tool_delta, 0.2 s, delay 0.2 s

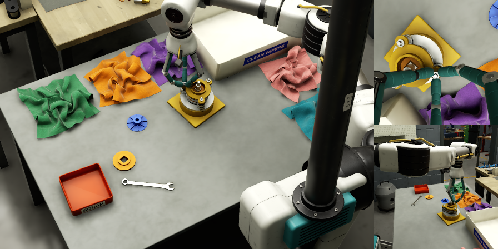R 71 1380 1104, 9 100 -3, -82 9 57, 7, tips 0 -10 199, 9 5 199, -8 5 199. Base. Camera 1468, 5 82 57, 100 -6 0

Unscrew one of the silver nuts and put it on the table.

R500500493500500494504t500499500i499505500m499500500 B500500500
